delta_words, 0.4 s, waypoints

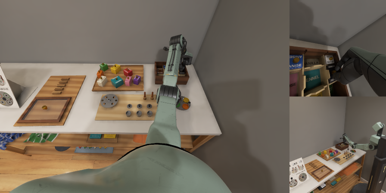R 294 542 712, 13 98 -16, 72 1 69, 1, tips 19 41 148, 22 70 150, 8 52 78, -13 46 75. Base. Head 20 52. Camera 624, 0 78 62, 100 0 0

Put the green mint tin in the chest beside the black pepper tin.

R left 27 up 52 near 1 ccw 1 open 12t500493500i499508499m500500505r500502504 B500500500 E499500
